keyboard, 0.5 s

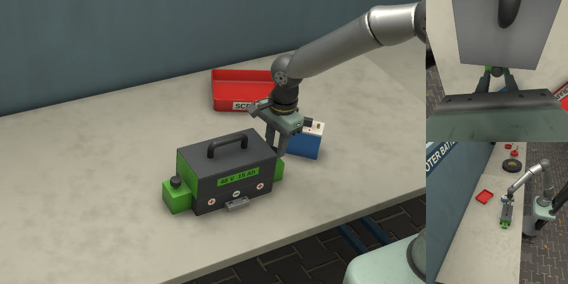R 217 991 1219, 0 100 0, -62 0 79, 31. Camera 1918, 4 63 78, 100 -6 0

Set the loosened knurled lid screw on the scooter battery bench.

> s6 e57
